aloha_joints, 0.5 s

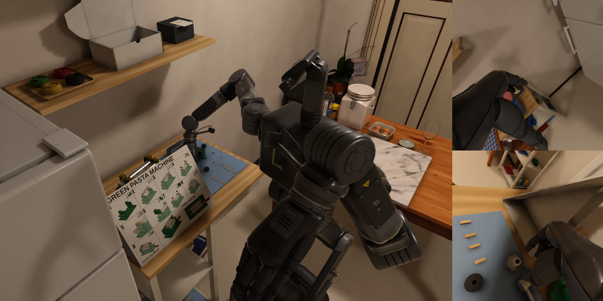R joints 89 125 -124 104 127 -51 -96, 123 -512 69, 0 0 -100, 66 75 0, 17, tips 15 24 124, 15 69 126, 6 44 75, -10 40 66, -21 39 59. L joints 114 36 -48 63 63 -114 17, 513 322 622, 0 0 -100, -100 0 0, 96, tips 15 12 123, 21 -106 124, 4 -106 125, -13 -107 122, -28 -104 102. Torso joints 361. Base. Camera 746 514 1090, -50 -62 -61, -77 63 -2
[1.982, 0.626, -0.840, 1.096, 1.094, -1.981, 0.294, 1.00, 0.015, 0.012, 0.123, 0.021, -0.106, 0.124, 0.004, -0.106, 0.125, -0.013, -0.107, 0.122, -0.028, -0.104, 0.102, 1.560, 2.190, -2.161, 1.817, 2.216, -0.883, -1.670, 0.18, 0.015, 0.024, 0.124, 0.015, 0.069, 0.126, 0.006, 0.044, 0.075, -0.010, 0.040, 0.066, -0.021, 0.039, 0.059, 0.361, 0.000, 0.000, 0.000]

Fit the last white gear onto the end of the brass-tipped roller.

[1.982, 0.626, -0.840, 1.096, 1.094, -1.981, 0.294, 1.00, 0.015, 0.012, 0.123, 0.021, -0.106, 0.124, 0.004, -0.106, 0.125, -0.013, -0.107, 0.122, -0.028, -0.104, 0.102, 1.564, 2.183, -2.168, 1.812, 2.214, -0.878, -1.670, 0.18, 0.015, 0.024, 0.124, 0.015, 0.069, 0.126, 0.006, 0.043, 0.074, -0.010, 0.040, 0.066, -0.022, 0.039, 0.059, 0.361, 0.000, 0.000, 0.000]
